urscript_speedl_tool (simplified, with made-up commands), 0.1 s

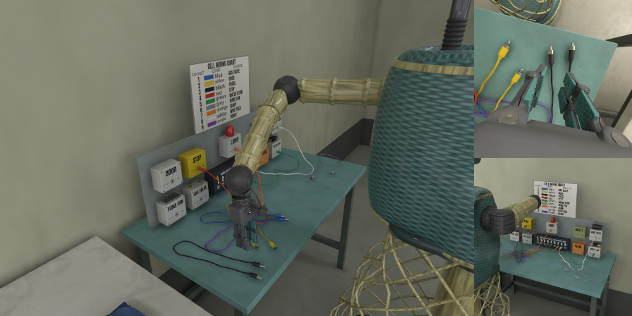R 10 672 839, 8 100 -6, -67 1 -75, 33. Base. Camera 775, -1 40 92, 100 3 0

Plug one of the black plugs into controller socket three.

speedl(in_tool([0.055, 0.110, 0.108, 0.05, 0.02, -0.75]), a=5)
rq_move(180)
set_base([0.000, 0.000, 0.00])
